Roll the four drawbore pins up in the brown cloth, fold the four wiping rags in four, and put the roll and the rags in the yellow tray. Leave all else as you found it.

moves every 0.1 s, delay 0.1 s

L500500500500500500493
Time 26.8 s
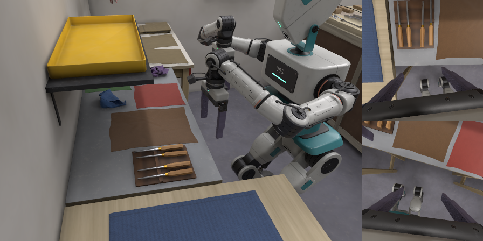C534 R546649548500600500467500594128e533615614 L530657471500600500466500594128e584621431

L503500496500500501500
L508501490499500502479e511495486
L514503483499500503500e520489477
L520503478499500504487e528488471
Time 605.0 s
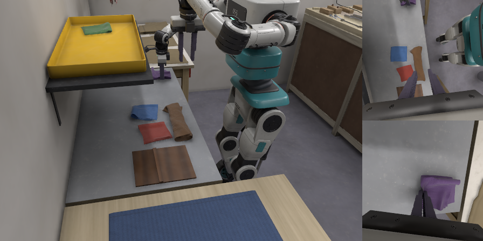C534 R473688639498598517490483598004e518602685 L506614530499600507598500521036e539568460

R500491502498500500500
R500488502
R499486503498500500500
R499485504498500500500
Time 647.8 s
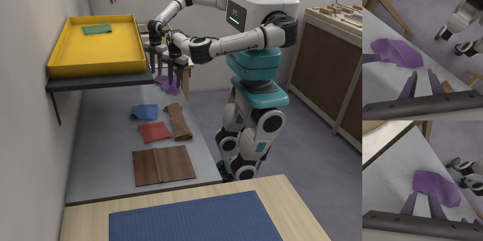C534 R466675626500600501584500446036e509582681 L492673587498599510584507447036e520597510

R499502497500501500500 L498503507504500496500
R498504495500502500500 L496505510506500494500
R499505494500502500500 L495506512508500493500
R499506494500502500500 L496507511508500493500
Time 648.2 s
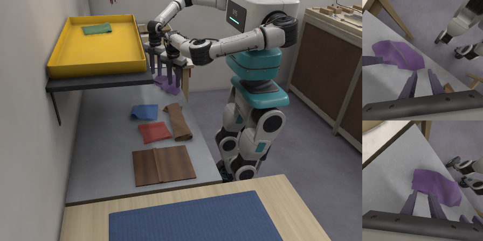C534 R466676625500600500583500445036e508582680 L492674589502599514585506447036e520599511

R499506495500502500500 L496507510508500493500
R499507495500502500500 L497508510508500493500
R499508495499502500500 L498508509508500493500
R500508496499502500500 L500508507507500494500
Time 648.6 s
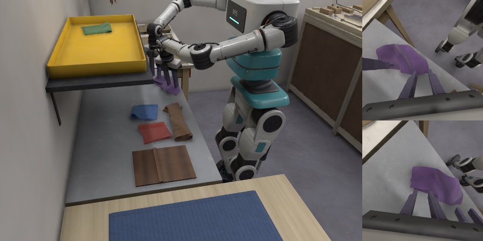C534 R465679622500600501581500442036e506583678 L490677594515595527585502447036e522604514

R501508497500502500500 L500509504506500495500
R501511497 L500511503
R501513497 L500512502
R501513497 L500512502
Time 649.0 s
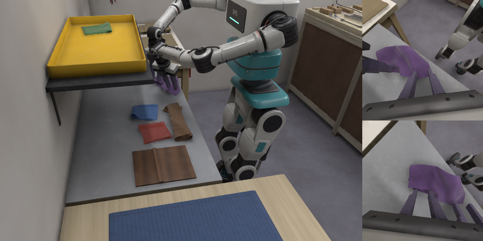C534 R465683620501600500580500440036e505585676 L490682596522591535585500447036e523608516

R501511498 L499511501e501500505
R501508499 L499508500
R501505501 L499505500
R502503502 L500504500
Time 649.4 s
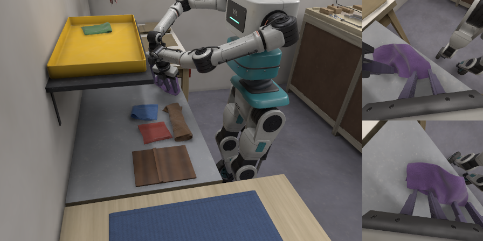C534 R466688619501600500580500440036e504587674 L489686596522591535585500447036e524609518

R502502502 L500503500
R501503502 L500503500
R500503501 L500503500
R500503500 L500502500
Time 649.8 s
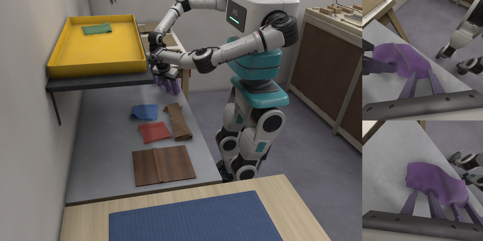C534 R466689620500600500580500440036e505588675 L490688597522591535585500447036e524610519

R500503500 L500502500
hold
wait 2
R500503500500500500496 L500501500500500499495
hold
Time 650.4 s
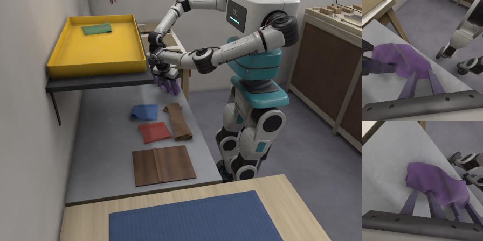C534 R466689620500600500580500440036e505588675 L490688597521591535585500447036e525610519

R500502500500500500494 L500502500500500500493
L500502500500500500504
hold
hold
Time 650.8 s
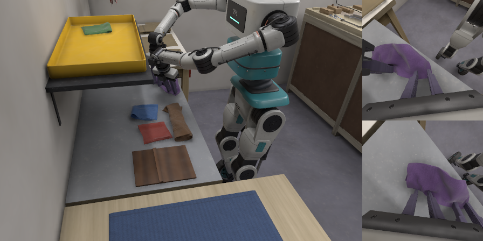C534 R466689620500600500580500440030e505588675 L490688597522591535585500447030e525610519

R500502501500500500496 L500502499499500500497
hold
L500502499500500500494
hold
